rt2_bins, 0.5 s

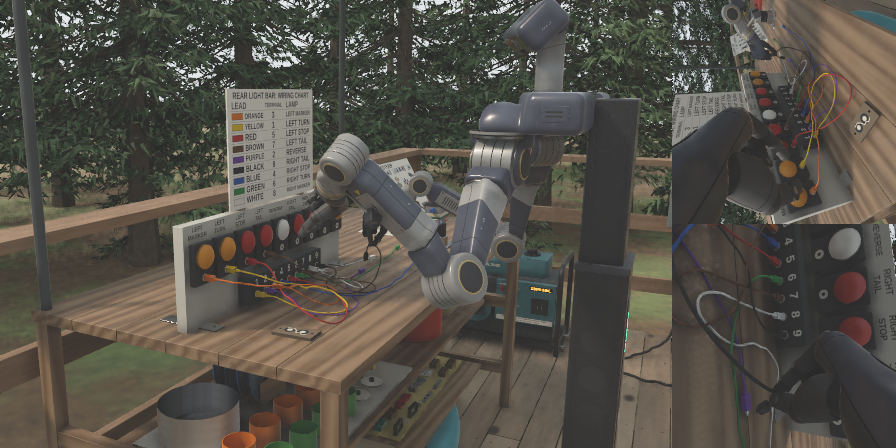R 546 -193 112, 34 -36 -87, 73 68 0, 0, tips 16 40 125, 17 51 125, 6 45 63, -10 43 56, -22 42 51. L 401 441 286, 71 0 -71, 1 100 0, 13, tips 15 -27 124, 15 -67 126, 6 -44 74, -10 -41 66, -21 -39 59. Base. Camera -224 1534 556, 45 -87 -20, -89 -46 0

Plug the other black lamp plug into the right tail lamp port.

0 116 104 116 127 128 57 255 128 128 128 128 128 128 128 128 128 128 128 128 128 128 128 128 128 128 128 128 128 221 128 128 128 128 128 128 128 128 128 128 128 128 128 128 128 128 128 128
